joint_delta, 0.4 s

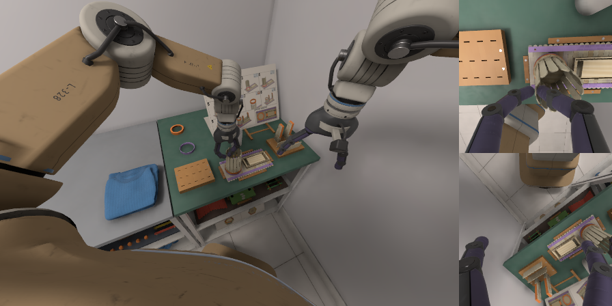R joints 125 3 -111 86 -74 35 82, 399 -94 267, 0 0 -100, 0 100 0, 126, tips 0 -74 146, 0 74 147. L joints 107 5 -127 77 -59 24 -66, 452 159 117, -1 2 -100, 66 -75 -2, 3, tips 0 10 145, 0 -9 146. Torso joints 523. Base. Head 19 50. Camera 94 25 588, 61 21 -77, 32 -95 0

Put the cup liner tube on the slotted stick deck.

Ri500500500 L543495492471502515400566t500533500i500466500 B500500500 E500500
